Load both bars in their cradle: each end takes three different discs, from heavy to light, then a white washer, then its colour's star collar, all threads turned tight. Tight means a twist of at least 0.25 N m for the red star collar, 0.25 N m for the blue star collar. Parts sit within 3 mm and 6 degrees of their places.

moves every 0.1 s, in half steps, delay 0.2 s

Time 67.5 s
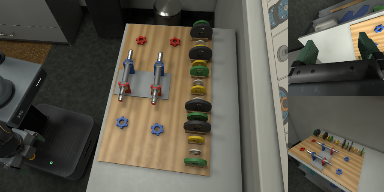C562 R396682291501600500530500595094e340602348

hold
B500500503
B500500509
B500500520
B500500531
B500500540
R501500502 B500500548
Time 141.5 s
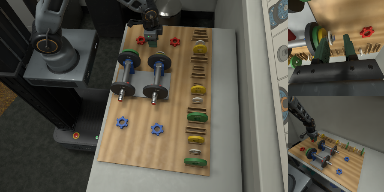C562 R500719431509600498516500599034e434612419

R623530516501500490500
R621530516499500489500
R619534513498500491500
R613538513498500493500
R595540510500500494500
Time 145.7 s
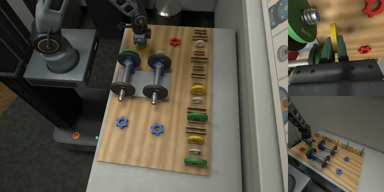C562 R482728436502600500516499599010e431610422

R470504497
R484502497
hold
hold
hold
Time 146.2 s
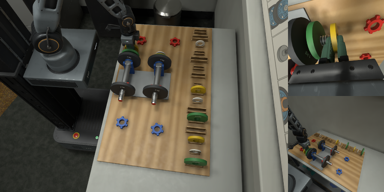C562 R468729435501600500516499599010e425607421

R501498498
R502500494
R501500490
R500500487
R500498487
R500498487
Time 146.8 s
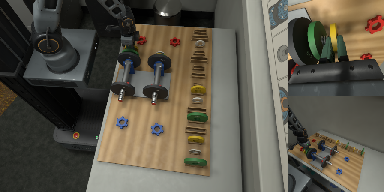C562 R468729434501600500516499599010e426607421

R500500487
R500500487
R500500487
R498500487
R498500487
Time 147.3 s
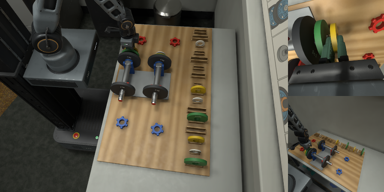C562 R468729431500600501516499599010e425606419

R500500487
R499500489500500500510
R500500494500500500506
hold
hold
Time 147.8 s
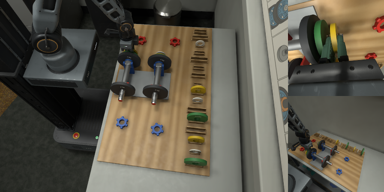C562 R467729428500600500516499599010e425606418

hold
hold
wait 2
R501490498
R502478499499500498500
R506466500500500492500
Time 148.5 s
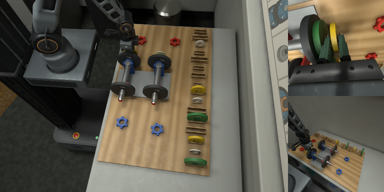C562 R467729427500600500516500599016e425606418

R516464503499500489513
R545476511497500489500
R575492521497500489500
R604506529498500487500
R620514532498500485500
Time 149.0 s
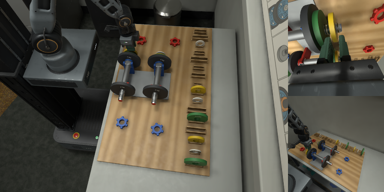C562 R470722428506600500516499599016e420603417

R628518534498500485500
R628522534498500487500
R625522536500500487500
R625524536499500489500
R628526534499498489500
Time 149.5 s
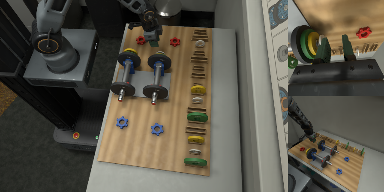C562 R502725436518598497516500599029e437614423

R626528534498498491500
R624530533500500492500
R620534532500500492500
R609534527
R590532521499500496500
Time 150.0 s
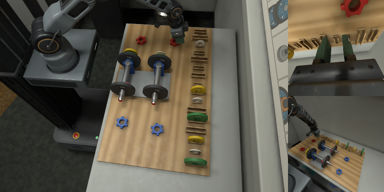C562 R534732445526597496515500599029e454635428

R563532513500500494500
R541534508500500492500
R524528503498500491500
R515522500498500491500
R506512500
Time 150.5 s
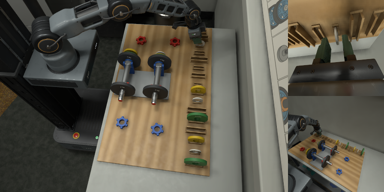C562 R554741450530595496515499599029e463661431

hold
hold
hold
R500500500500500500471
hold
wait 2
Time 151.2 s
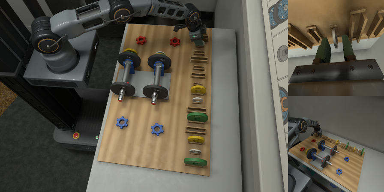C562 R556744450534594495515499599029e464664431

hold
hold
hold
hold
R500494500
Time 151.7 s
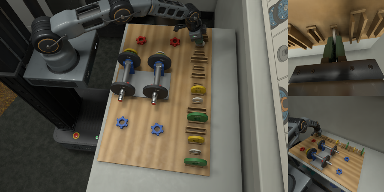C562 R556744450534594495515499599005e464665431

R498484499501500504500
R492472500503500511500
R480464498504500520500
R454464492503500526500
R420468488503500530500
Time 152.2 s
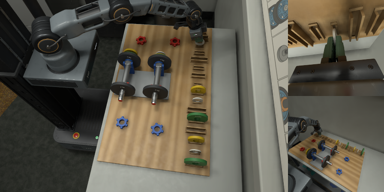C562 R555740450529596497515499599005e464663431

R392472484504500528500
R377480479504500522500
R372486476502500515500
R368488475501500511500
R369488477502500509500
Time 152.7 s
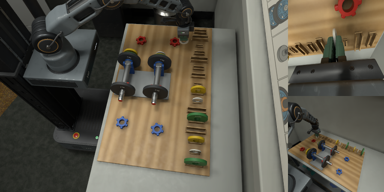C562 R534733447509600500515499599005e458643428

R369490477500500508500
R370492475500500506500
R368492475
R374492474
R382492477499500504500
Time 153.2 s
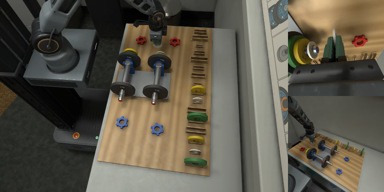C562 R498730440502600501515499599005e443620425

R401496481
R423498485
R443500487
R463500491
R477502493
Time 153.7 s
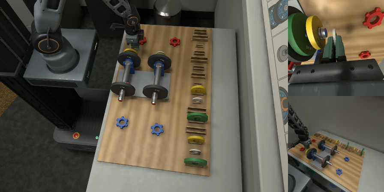C562 R472729435501600500515500599005e428608422

hold
hold
hold
R501500498
R500500494
R499500489
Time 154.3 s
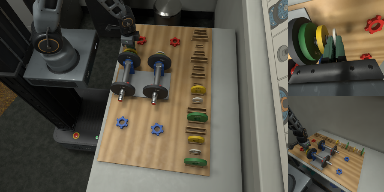C562 R468729434500600500515500599005e426607421

R499500489
R497500489
R497500489
R497500489
R499500489
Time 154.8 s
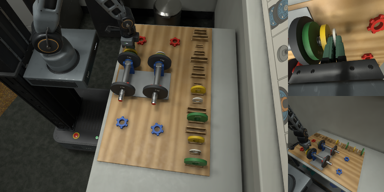C562 R468729432500600500515500599005e426606420

R499500489
R499500489
R498500491502500501510
R500500494502500501507
hold
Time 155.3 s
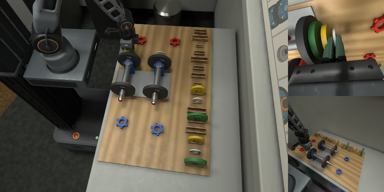C562 R467729429500600500515500599005e425606419

R500500500
hold
hold
hold
hold
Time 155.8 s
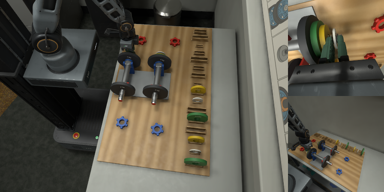C562 R467729429500600501515499599012e425606418

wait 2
R500490500500504500500
R500478500500506500500
R503466509500506500500
R508460521500504500540
R514458529500504500540
R517462526500502500540
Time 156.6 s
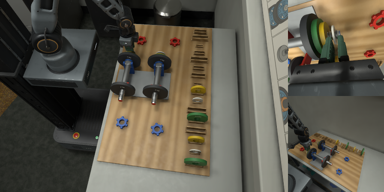C562 R468724430500600501519499598012e422604418

R524470497500500500540
R531476461500500500540
R537478426500502500540
R540480403500502500540
R542484389500500500536
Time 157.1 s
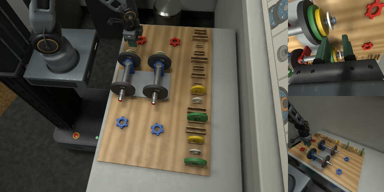C562 R474715428500600501520499598033e418602417

R542486383
R538488382498502501500
R535492383498504501500
R536496381
R536500379498504499500
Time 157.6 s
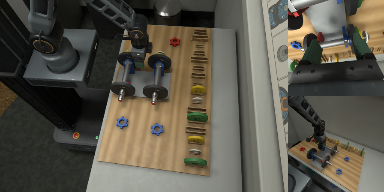C562 R484711399500600501522499598073e421604407

R534504381
R533512383498504499500
R530522381500506500500
R526534385500506500500
R521550389498506499500
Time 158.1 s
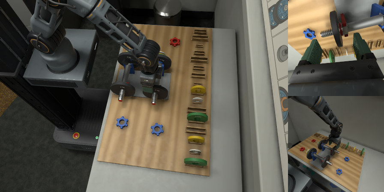C562 R493712368500600501525499597073e429610395

R514566398498508499500
R509580409498510499500
R506588418498510499500
R504586439498510499500
R503578457498510499500
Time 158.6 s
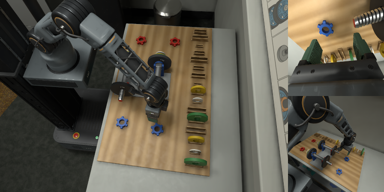C562 R496728341500600501532499595073e439624379

R501566475499508498500
R502552488501506498500
R501536496500508500500
R501524498500508500500
R500512500498506499500
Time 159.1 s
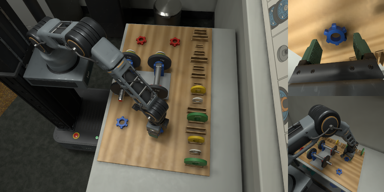C562 R497745333500600501539499592073e445638370

hold
hold
hold
hold
R500504500
R500506500
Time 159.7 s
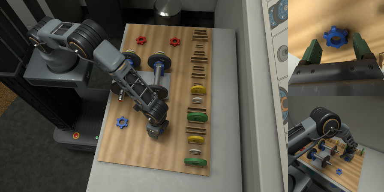C562 R497747333500600500542500591073e446640369

R500510500
R500510500
R500512500
R500512500
R500512500
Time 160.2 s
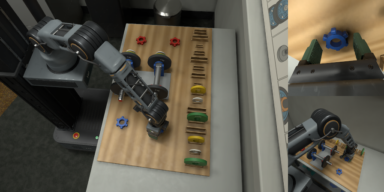C562 R497749333500600500542500591073e446641369

R500512500
R500512500
R500510500
R500506500
hold
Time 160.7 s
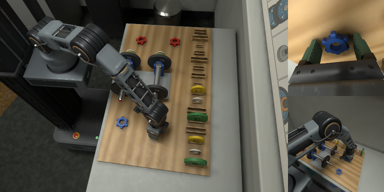C562 R497752333500600500542500591073e447643368

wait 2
R500500500500500500460
R500500500500500500460
R500500500500500500460
hold
R500500500500500500460
R500500500500500500460
R500500500500500500490
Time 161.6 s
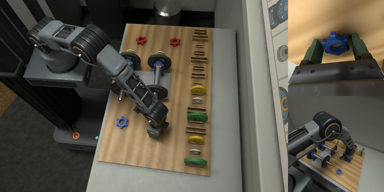C562 R497753333500600500542500591067e447644368

R500500500500500500490
R499494502502500499490
R499486502504500499500
R501476502511498497500
R501468502523496494500
R493462508536494490500
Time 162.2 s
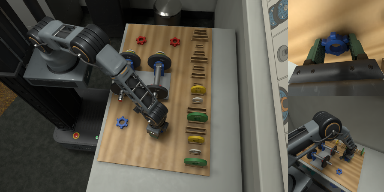C562 R497752333501600502542498591057e447643368

R481458515548494485500
R466460523560492482500
R452464527569490479500
R442472533576490477500
R437476535578490478500
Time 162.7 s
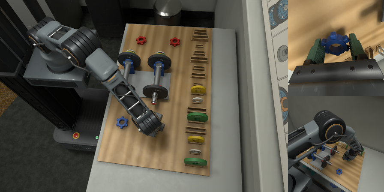C562 R494744336508595530536469588057e441641362

R434478539575490479500
R430480539571490480500
R423482540567490480500
R422484537562492483500
R427486534550492486500
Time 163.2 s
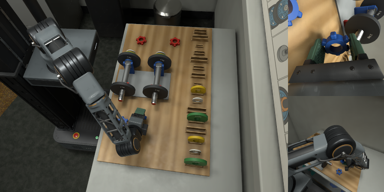C562 R477736345519549585516413547057e433650350

R434488532538494491500
R447490530527496494500
R462494530518496495500
R477496527514496496500
R492496520511498497500
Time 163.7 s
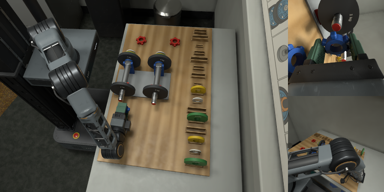C562 R459733354517510598503400509057e428657344

R498498514509498498500
hold
R501500502502500499500
hold
hold
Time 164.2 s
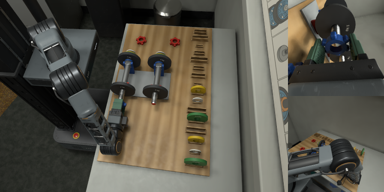C562 R456733359515500599500400500057e428658344

R499500502
R500500506
R502500509
R503500511
R501498511
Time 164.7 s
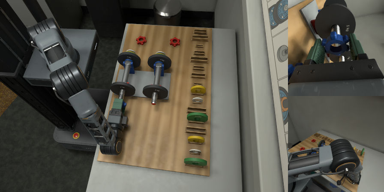C562 R457733360515500599499400500057e428658344

R501498511
R501498511
R502500513
R503500511
R501498511
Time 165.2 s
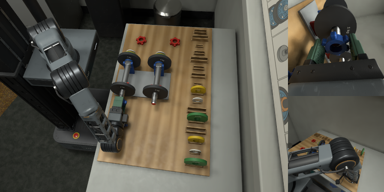C562 R457733362515500599500400500057e429657345

R501498511
R503500511
R502500509500500500513
hold
hold
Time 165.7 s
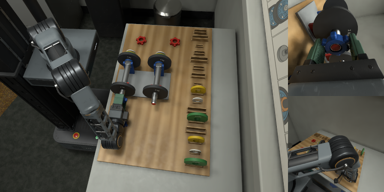C562 R457733365515500599499400500057e430656346

hold
hold
hold
hold
hold
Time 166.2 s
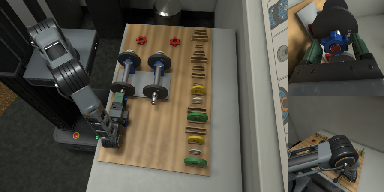C562 R457733366515500599499400500070e430656346

R498500491498500501500
R498502480493500502500
R496504472480500502500
R495504467467500505468
R495492461454500507500
R494482458443500508500
R494470465433498509500
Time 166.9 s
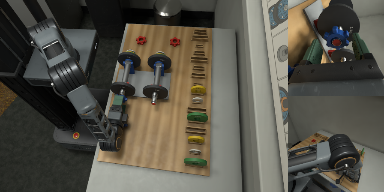C562 R457733360515513598502401513070e428652346

R495462474426498511500
R498458491423500512500
R502458509426500511500
R503466524430498510500
R505476533434498509500
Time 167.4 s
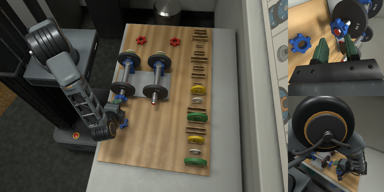C562 R456726353512567573510426566038e422624360

R505492539443500508500
R506506542450500508500
R505520533458500506500
R504528522467500505500
R502530509474500503500
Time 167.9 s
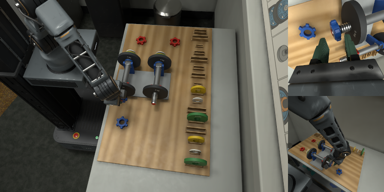C562 R457721362504596526515473595038e416606384

R500528500478500504500
R501520496482500503500
R501516498489500501500
R500508500494500500500
hold
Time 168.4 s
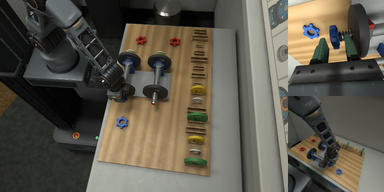C562 R457728364501600504516496599038e420606388

R500500500
hold
hold
hold
R500500500500500500462
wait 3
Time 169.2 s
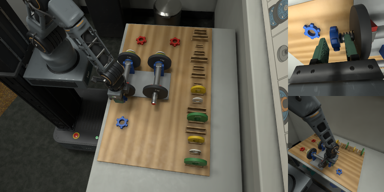C562 R458729364500600500516500599038e421607389

hold
hold
hold
hold
R498500493
R496500484501500502500
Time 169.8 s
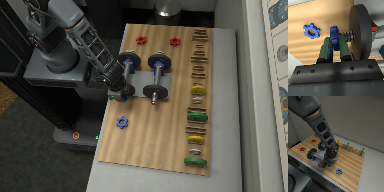C562 R458729364500600500516500599018e421607389

R494500473503500511500
R490498464504500522500
R488490465503500530500
R490472476503500532500
R498450499504500537500
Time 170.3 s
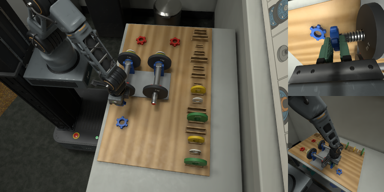C562 R456729358490599503516499599018e422608386

R505426526506500542500
R510414551506500542500
R515408569505498537500
R525418583503498530500
R540436596503500524500
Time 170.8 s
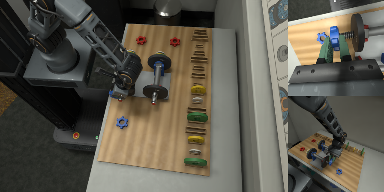C562 R456713363457590507516500599018e425608389

R554460604503502518500
R563480609504500514500
R567500610503500509500
R570514607502500507500
R575524606503500505500
